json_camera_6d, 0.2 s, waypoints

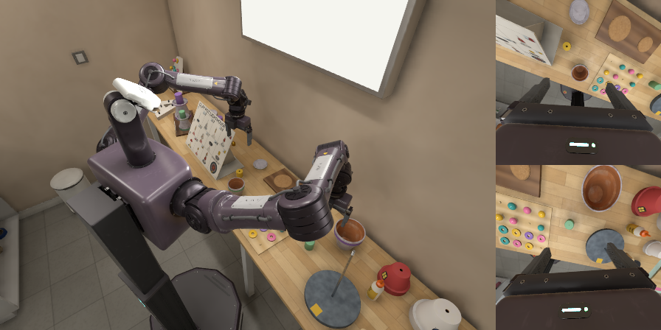R 283 177 914, 3 73 68, 80 39 -46, 110. L -41 -124 1187, 4 73 68, 79 40 -47, 110. Base. Camera 1034, -4 -73 -68
{"right": {"position": [0.283, 0.177, 0.914], "rotation": [0.605, -0.556, 0.571, 0.796, 0.391, -0.463], "gripper": 0.110}, "left": {"position": [-0.041, -0.124, 1.187], "rotation": [0.611, -0.553, 0.566, 0.791, 0.395, -0.468], "gripper": 0.110}, "base": [0.000, 0.000, 0.000]}

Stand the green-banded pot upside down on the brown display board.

{"right": {"position": [0.282, 0.176, 0.914], "rotation": [0.604, -0.557, 0.570, 0.796, 0.389, -0.464], "gripper": 0.110}, "left": {"position": [-0.045, -0.096, 1.201], "rotation": [0.645, -0.535, 0.545, 0.763, 0.420, -0.491], "gripper": 0.110}, "base": [0.000, 0.000, 0.000]}
